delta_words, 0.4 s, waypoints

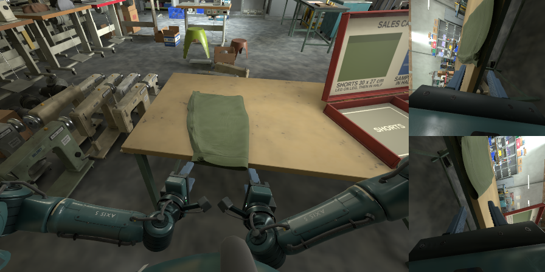R 136 469 323, 8 31 95, 11 -95 30, 50. L -44 471 349, 25 29 92, 2 95 -31, 49. Base. Head 8 42. Camera 501, 0 67 74, 100 0 0

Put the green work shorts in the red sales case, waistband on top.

R left 5 down 10 away 6 tipaway 4 ccw 4 tipright 3 L right 19 down 11 away 3 tipaway 4 cw 5 tipleft 3 B500500500
